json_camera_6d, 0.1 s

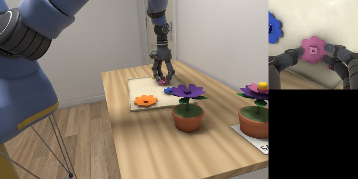R 163 -61 1036, 10 92 38, -51 -28 81, 44, tips 0 -33 176, 15 33 178, -15 33 178. Camera 400, -11 -92 -39
{"arm": {"position": [0.163, -0.061, 1.036], "rotation": [-0.852, 0.277, -0.444, -0.514, -0.280, 0.811], "gripper": 0.044, "thumb": [0.000, -0.033, 0.176], "index": [0.015, 0.033, 0.178], "middle": [-0.015, 0.033, 0.178]}}

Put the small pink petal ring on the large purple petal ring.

{"arm": {"position": [0.163, -0.065, 1.034], "rotation": [-0.852, 0.277, -0.444, -0.514, -0.281, 0.811], "gripper": 0.029, "thumb": [0.000, -0.027, 0.175], "index": [0.015, 0.030, 0.177], "middle": [-0.015, 0.028, 0.177]}}
